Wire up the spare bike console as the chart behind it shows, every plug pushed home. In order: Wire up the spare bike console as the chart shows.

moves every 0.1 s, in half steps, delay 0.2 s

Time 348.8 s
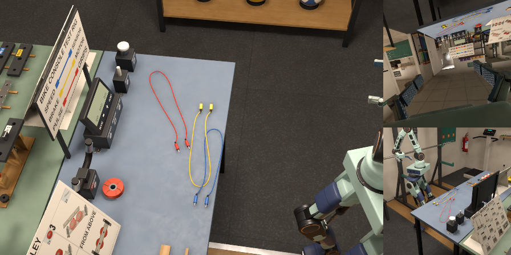C553 R637795511407517531469506405138e655712472

hold
B501499499
B504495496
B507490492
B511485487
B514481483
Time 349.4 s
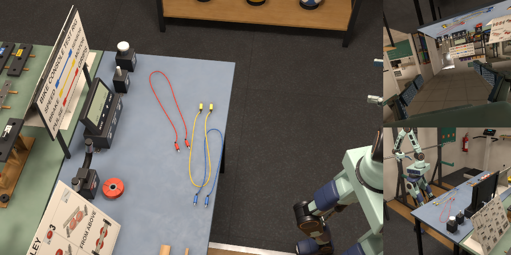C553 R636794513407517533468506405138e653712473

B517477480
B520473477
B522469474
B524466472
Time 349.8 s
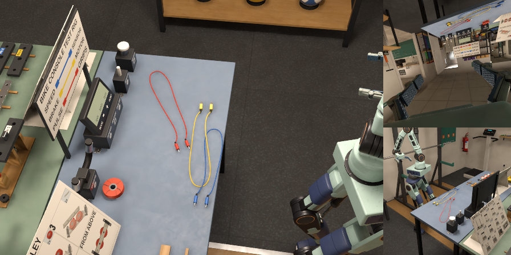C553 R631794522409517538463506407138e646712481

B524465471
B525464469
B527463468
B527463469
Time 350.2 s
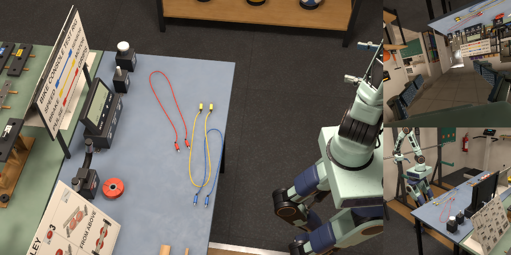C553 R624794536413517546454506411138e635712494

B526463468
B525464469
B524466471
B523469473
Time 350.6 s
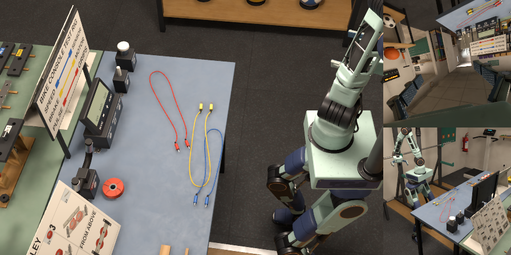C553 R618795552418517554446506416138e625712509

B521471476
B518475479
B515479482
B512484485
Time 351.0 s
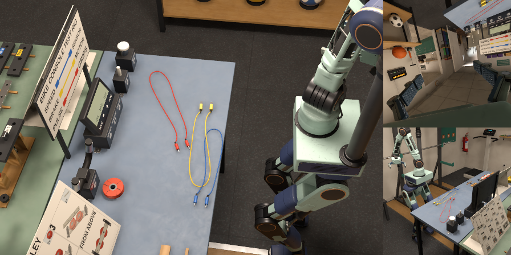C553 R614795565422517560440506420138e618712522

B508488490
B505493494
hold
hold
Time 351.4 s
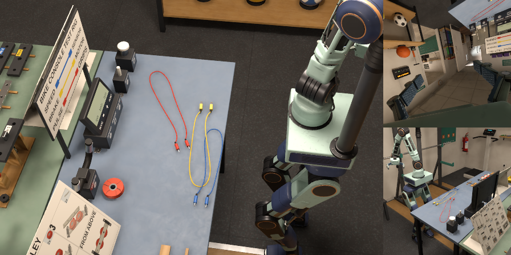C553 R613795571424517563437506422138e615712527

hold
hold
hold
hold
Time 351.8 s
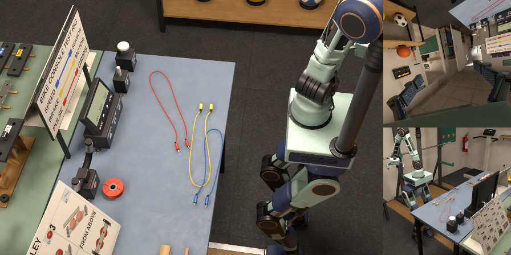C553 R613795570424517563437506422138e615712527

R497502503501496499500
R493506504503492494500
R489508506507486490500
R483512509510482487500
R479516513511476483500
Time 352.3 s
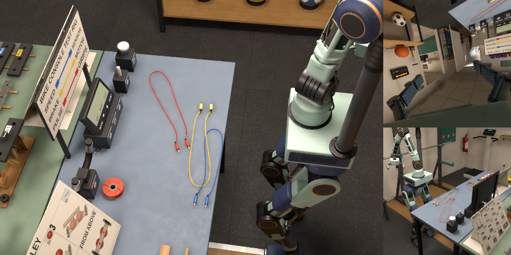C553 R612795571422518560441510420138e616712528

R475518514514470480500e495506528
R469520514518464479500e492508537
R463524517524460479500e490508538
R456528519528454477500e489510540
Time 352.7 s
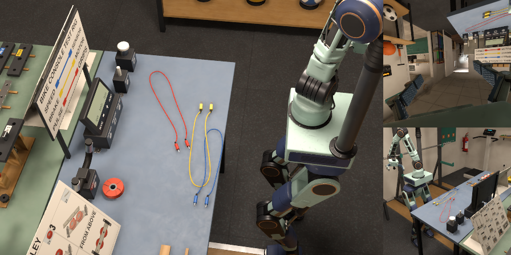C553 R607799574414524545461525411138e615713535

R452530520531448477500e483510543
R448532522535444479500e478512545
R441532520539440483500e471514547
R431534519545434486500e464516548
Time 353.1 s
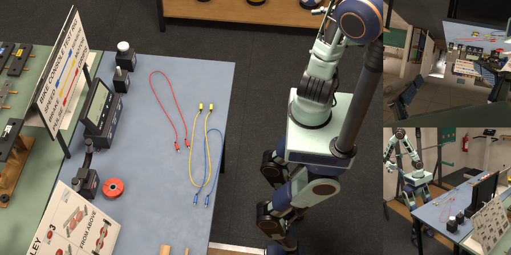C553 R597805578407533517501548412138e611716544

R425538519548430488500e456516547
R419538516549428495500e451518544
R412538512550424501500e442520541
R407538506552420507500e435520537
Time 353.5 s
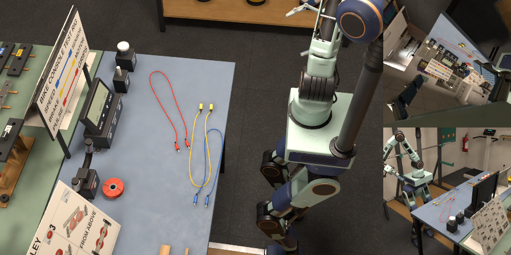C553 R582813583412543480546571447138e602720555

R398540501552418512500e428520533
R390540495551416519500e421522526
R384538487548416525500e418522517
R378538475545412531500e414524510
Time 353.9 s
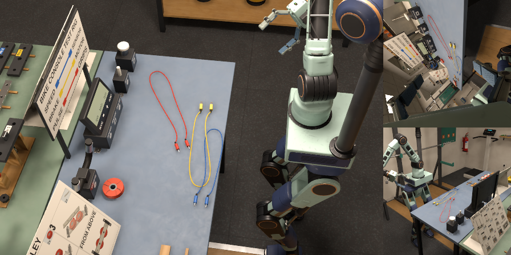C553 R560821585432552448554583512138e586725563

R377540465543412534500e411524502
R380538454537416537500e412524492
R379536443533416541500e414524485
R378534433527416544500e415524478
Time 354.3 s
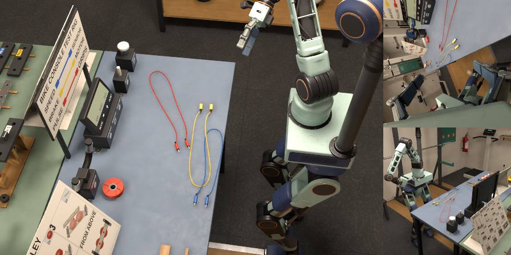C553 R533830579462560429506578563138e566730564

R388532426521420544500e419524471
R395528416517424542500e423522464
R402526409513428541500e430522459
R407526403510430541500e435522455
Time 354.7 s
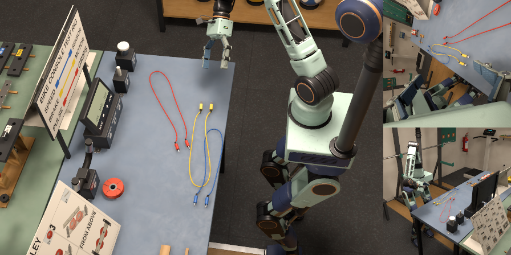C553 R507837564490566425442557558138e548736558

R419524403506436540500e442520454
R429520404503440537500e449518455
R440518407502446533500e456518456
R449516413499452530500e463516458
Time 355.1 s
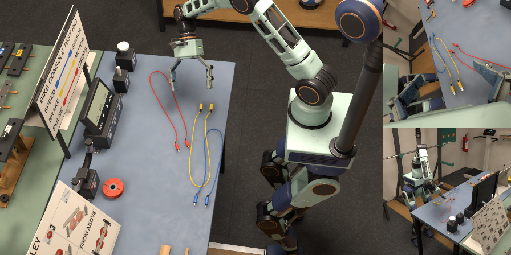C553 R487843542509570429407531519138e534741548

R457514418499458527500e469512461
R468512429497464523500e476510465
R476508439499470518500e481508470
R481506453497478514500e486506477
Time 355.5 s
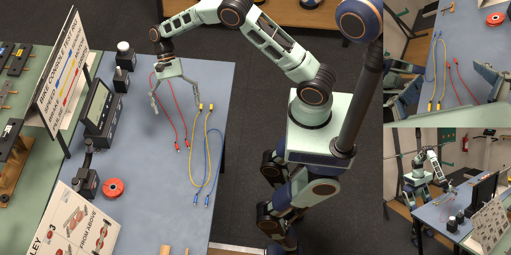C553 R476846524519573435402510483138e526745540

R487504468499484510500
R493504482500492506500
R497502492
R500500497499500501500
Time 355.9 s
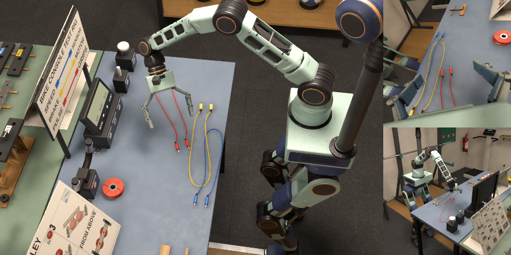C553 R472847514523575437406501466138e524746536

hold
hold
R500506500500500500460
R501514501500502500460
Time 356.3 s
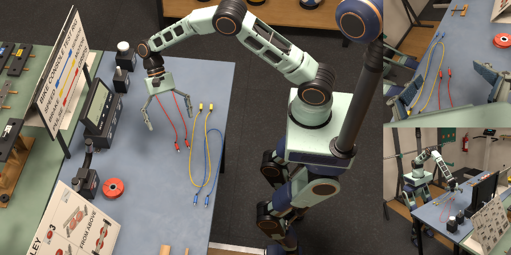C553 R472847514523574437406500466138e524746536

R501522501500502500460
R503526500500502500460
R501528499500502500460
R501530499500502500460
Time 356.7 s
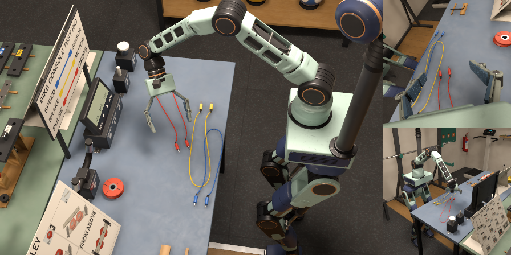C553 R472852514522574437406500467102e523748537

R503530500500502500460
R501530501500502500460
R501530501500502500474
R503530500
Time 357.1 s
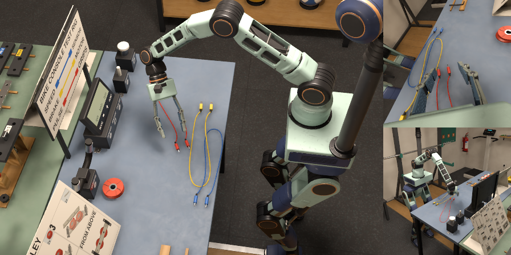C553 R472857514521574436405500468051e521751538

R503534497
R504538493
R504536490
R504530487
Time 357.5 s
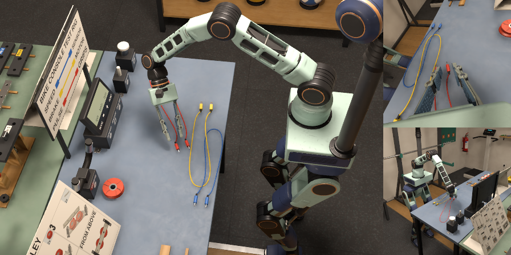C553 R473865513521574436405500469033e519755539

R506518489
R504510490e496502490
hold
hold
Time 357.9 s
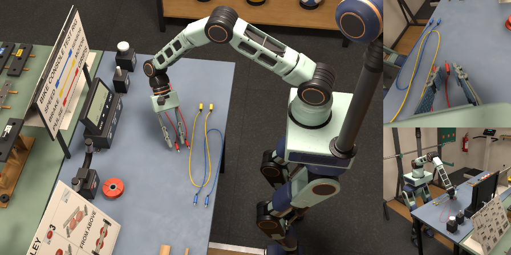C553 R474871511521574436405500469033e518757538

R500502500
R500502500500500500490
R500502500501500499490
R500502500501500499490
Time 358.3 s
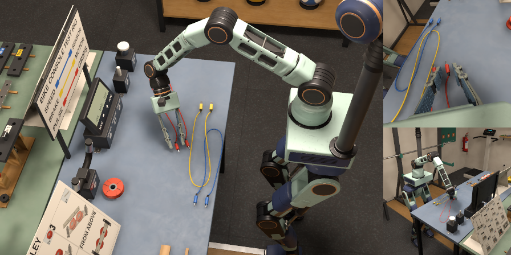C553 R474871510521574436405500469032e518757538

R500502500500500500476
hold
hold
hold
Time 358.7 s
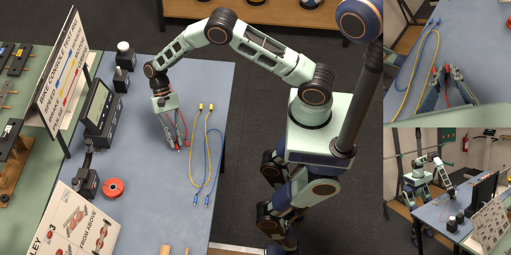C553 R474871510521574436405500469011e518757537

hold
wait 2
R499488501500502500500
R497476503500506500500
R493464504500514500500
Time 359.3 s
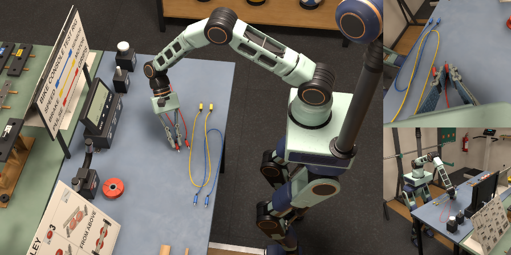C553 R474871510521574436405500469011e518757538

R492462506500524500500
R487464507500530500500
R486470509500534500500
R486476509500536500500
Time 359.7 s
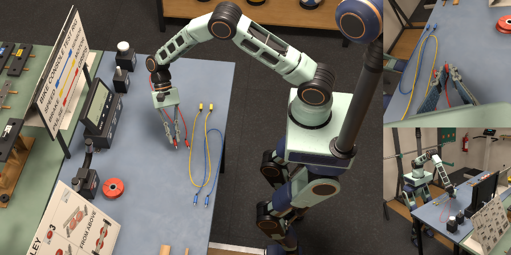C553 R472863511512574434402500482011e523749539

R485480510500536500500
R482482513500536497500
R480484511500536497500
R479486513500536500500e523470491
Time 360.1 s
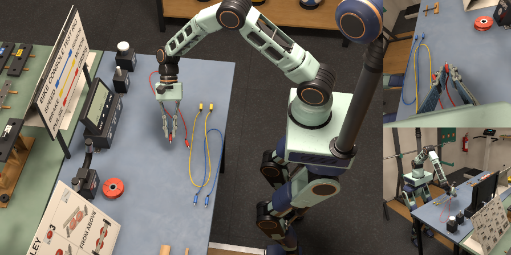C553 R469858513494574433400500509011e529742540

R480486514501536501500e523472491
R479488513503536500500
R477490514501536499500
R477490514500536500500
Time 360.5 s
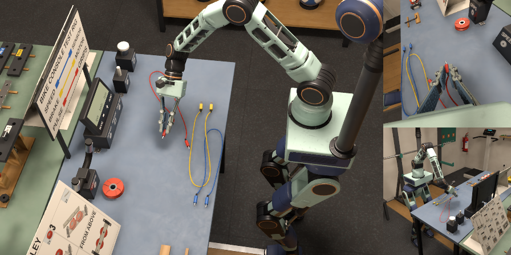C553 R464855516475574438407500537011e534736538

R477492514500536500500
R476492516500536500500
R476494516500536500500
R476496516501536499500
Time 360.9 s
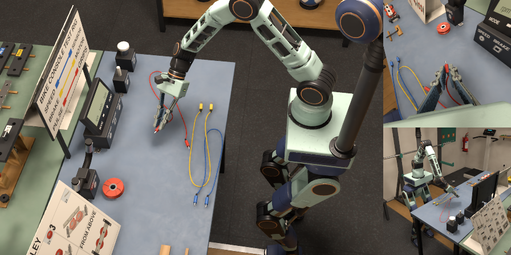C553 R459853519459574446420500561011e538732538

R477496514501536499500
R477498514501536501500
R476498516501536501500
R476498516501536499500
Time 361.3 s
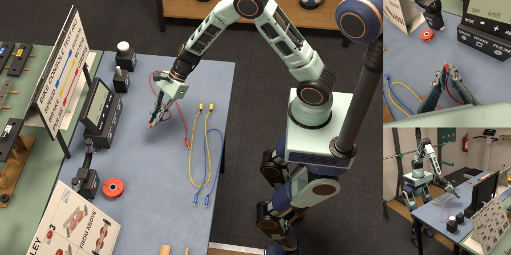C553 R454852523447574459440501580011e541729536

R475498514501536499500
R475500514501538499500
R477500514501536501500
R476500516501536501500
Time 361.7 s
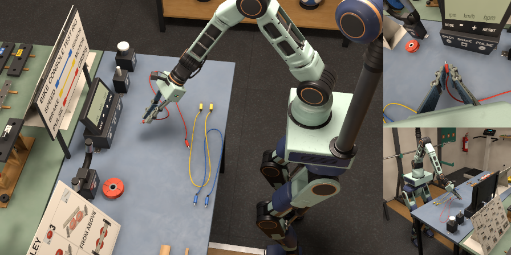C553 R448851526438574476464500593011e541728533

R475500514501536499500
R475502514501538499500
R475500514503536500500e478506411
R473498513503532500500e478512411
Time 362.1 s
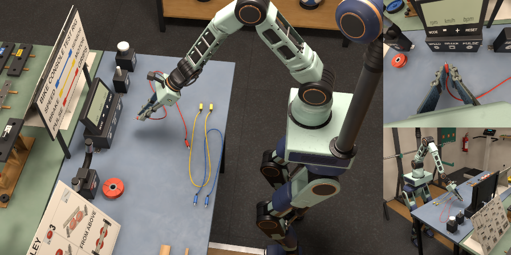C553 R443851529434574493491501600011e538728521

R472498511503528500500
R475498509501520501500
R480500506501510501500
hold
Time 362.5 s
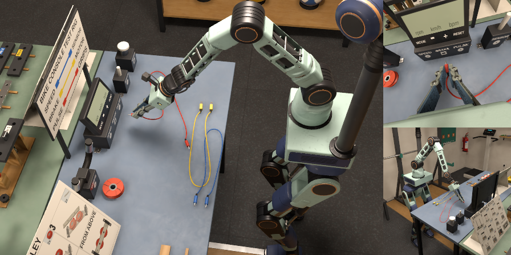C553 R437851531434575509513500599011e534730507

hold
hold
R497508514e492508500
R492518528e482518504
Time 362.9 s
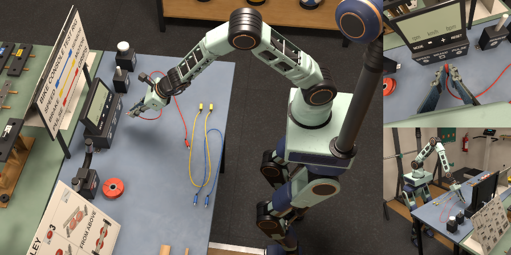C553 R436851532434574511516500599011e533731505

R488528544499500501500
R486536554
R486532551
R486526540
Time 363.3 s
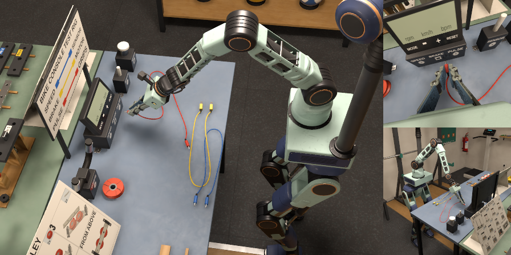C553 R434856539434574511516500599011e528736509

R483514523
R482506513
R480500506
R482500502
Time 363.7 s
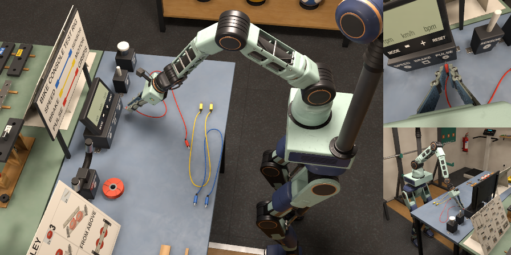C553 R430861547434574511516500599011e524740514

R486502503
R487500501
hold
hold
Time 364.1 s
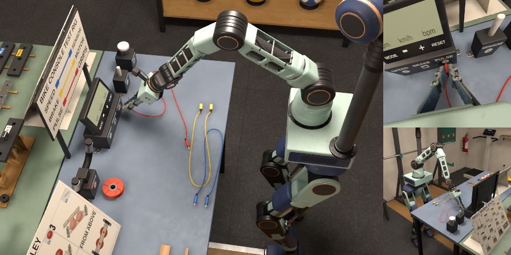C553 R427861547434574511516500599011e523742516

hold
R492498500
R489498500
R486496500
R484496502
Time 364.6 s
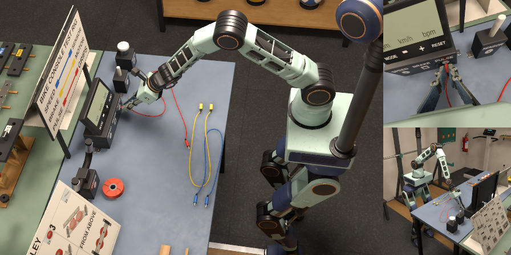C553 R426861547434574511516500599011e523742516

R482496502
R479496502
R475496503
R472494503
